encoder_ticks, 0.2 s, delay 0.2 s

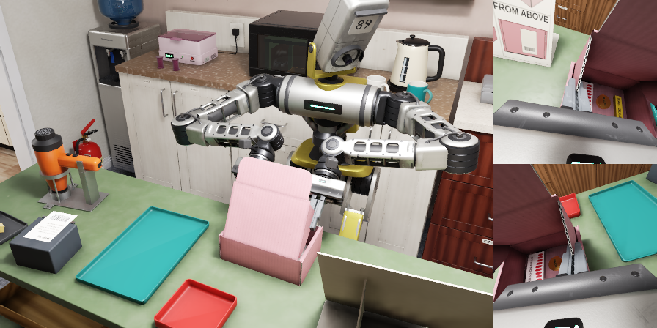R joints 77 33 -81 123 -155 96 86, 503 -92 116, 83 -5 -55, -7 -100 -2, 2. L joints 95 36 -99 124 -148 83 96, 510 97 115, 84 -1 -55, 0 -100 2, 2. Torso joints 316. Base. Camera 1337 323 770, -78 -37 -50, -42 91 -2
2923,2420,1132,3449,282,3145,3027,2,3126,2461,919,3454,370,2993,3137,2,316,0,0,2048

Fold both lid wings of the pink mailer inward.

2943,2438,1033,3483,186,3119,3093,0,3097,2464,875,3484,241,3005,3180,0,316,0,0,2048
